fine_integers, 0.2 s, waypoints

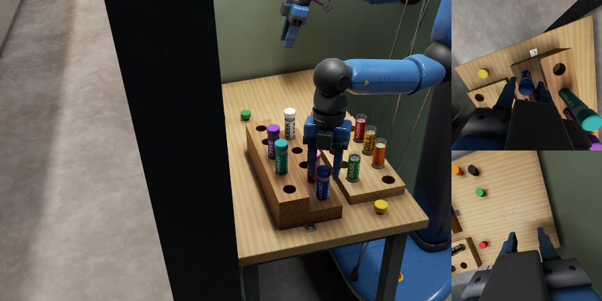R 342 -255 174, 29 -4 -96, -15 -99 0, 44. L 453 322 122, 8 10 -99, 85 -53 1, 44. Base. Camera 808 1117 832, -14 -79 -60, -97 23 -8
34185,-25545,17420,30758,-2286,4641,4419,45322,32160,12234,-26954,-14962,-1817,4418,0,0,0

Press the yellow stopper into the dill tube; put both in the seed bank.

34172,-25571,17405,30758,-2286,4645,4419,45119,32224,14207,-26955,-14960,-1824,4418,-14,-1,0
